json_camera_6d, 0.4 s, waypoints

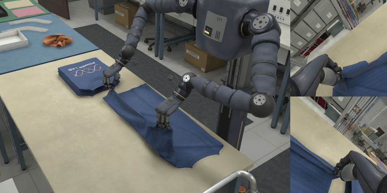R -189 -49 1765, -10 88 47, -82 19 -54, 0, tips 13 41 125, 21 52 126, 5 51 127, -12 47 121, -28 49 109. L 73 119 1385, -10 87 48, 82 -20 53, 0, tips 15 -38 125, 22 -51 126, 2 -47 124, -13 -47 122, -28 -49 109. Base. Camera 1783, 0 -84 -54
{"right": {"position": [-0.189, -0.049, 1.765], "rotation": [0.564, 0.442, -0.698, -0.820, 0.195, -0.539], "gripper": 0.000, "thumb": [0.013, 0.041, 0.125], "index": [0.021, 0.052, 0.126], "middle": [0.005, 0.051, 0.127], "ring": [-0.012, 0.047, 0.121], "little": [-0.028, 0.049, 0.109]}, "left": {"position": [0.073, 0.119, 1.385], "rotation": [-0.562, -0.448, 0.696, 0.822, -0.204, 0.532], "gripper": 0.000, "thumb": [0.015, -0.038, 0.125], "index": [0.022, -0.051, 0.126], "middle": [0.002, -0.047, 0.124], "ring": [-0.013, -0.047, 0.122], "little": [-0.028, -0.049, 0.109]}, "base": [0.000, 0.000, 0.000]}

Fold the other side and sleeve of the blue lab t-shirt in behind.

{"right": {"position": [-0.162, -0.036, 1.794], "rotation": [0.563, 0.442, -0.699, -0.817, 0.171, -0.550], "gripper": 0.000, "thumb": [0.021, 0.083, 0.099], "index": [0.019, 0.028, 0.114], "middle": [0.005, 0.036, 0.118], "ring": [-0.012, 0.047, 0.121], "little": [-0.028, 0.049, 0.109]}, "left": {"position": [0.099, 0.131, 1.413], "rotation": [-0.561, -0.448, 0.696, 0.820, -0.192, 0.539], "gripper": 0.000, "thumb": [0.021, -0.079, 0.101], "index": [0.018, -0.025, 0.113], "middle": [0.005, -0.039, 0.119], "ring": [-0.013, -0.047, 0.122], "little": [-0.028, -0.049, 0.109]}, "base": [0.000, 0.000, 0.000]}
